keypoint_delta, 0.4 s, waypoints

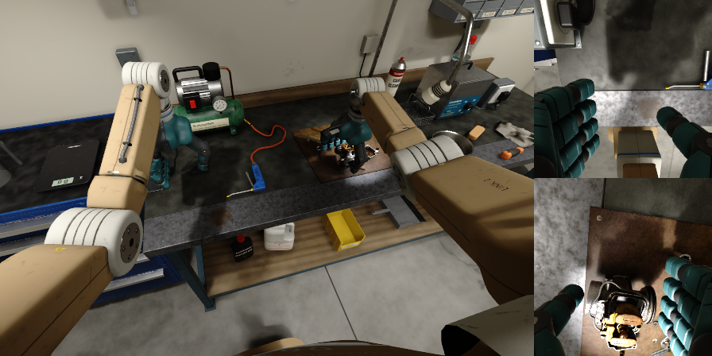R 280 634 653, 1 100 9, -42 -8 91, 108, tips 0 -68 181, 43 66 184, 14 66 184, -14 66 184, -43 66 184. L -248 527 486, 0 100 0, 96 0 27, 82, tips 0 60 180, 43 -47 184, 14 -47 184, -14 -47 184, -43 -47 184. Camera 698, 0 76 65, 100 0 0

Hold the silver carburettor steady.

R500500500495499511505501490t500505500i500492500m500492500r500492500l500492500 L500500500486500496514500504t500493500i500508500m500508500r500508500l500508500
